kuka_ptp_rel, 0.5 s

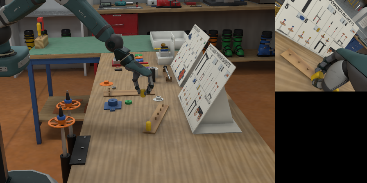R joints 19 49 87 7 0, 701 -200 115, 1 0 -100, 95 -32 1, 14, tips 15 30 124, 24 58 125, 7 59 125. Torso joints 618. Base. Camera 644 -1673 631, 2 94 -33, 100 -3 -2

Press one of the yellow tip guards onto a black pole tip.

PTP_REL {A1 7.87, A2 -12.01, A3 13.59, A4 -1.62, A5 0.34}
GRIP(0.0)
